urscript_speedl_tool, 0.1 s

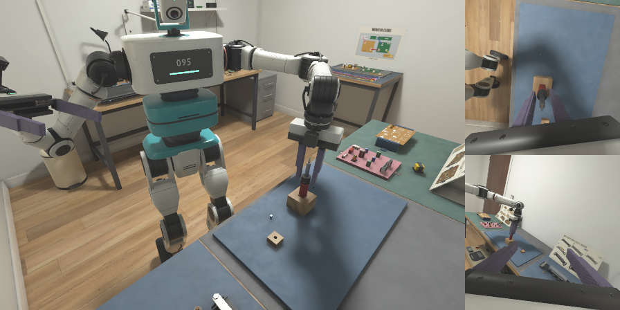R -344 205 464, 95 15 -28, -24 -22 -94, 128. L 215 428 559, 0 100 0, 84 0 -54, 35. Base. Camera 560, 0 53 85, 100 1 0

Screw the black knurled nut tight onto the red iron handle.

speedl(in_tool([0.000, 0.000, 0.000, 0.00, 0.00, 0.00]), a=5) # right
rq_move(0) # right
speedl(in_tool([0.000, 0.000, 0.000, 0.00, 0.00, 0.00]), a=5) # left
rq_move(255) # left
set_base([0.000, 0.000, 0.00])
